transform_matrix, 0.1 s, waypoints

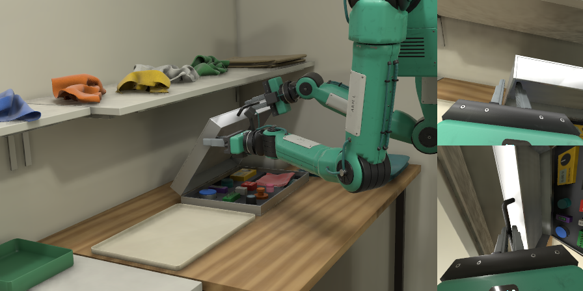R 603 -189 290, 95 4 -31, -31 0 -95, 10. L 637 8 213, 100 4 -3, 4 -100 0, 24. Base. Camera -279 1518 585, 50 -84 -21, -87 -50 -4
right matrix: 0.034 -0.315 0.948 0.603 -0.999 -0.002 0.036 -0.189 -0.009 -0.949 -0.315 0.290; gripper: 0.010
left matrix: 0.032 0.039 0.999 0.637 0.001 -0.999 0.039 0.008 0.999 0.000 -0.032 0.213; gripper: 0.024
base: 0.000 0.000 0.000

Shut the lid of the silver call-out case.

right matrix: 0.033 -0.317 0.948 0.602 -0.999 -0.003 0.034 -0.189 -0.008 -0.948 -0.317 0.291; gripper: 0.008
left matrix: 0.036 0.036 0.999 0.617 -0.005 -0.999 0.036 0.007 0.999 -0.006 -0.035 0.214
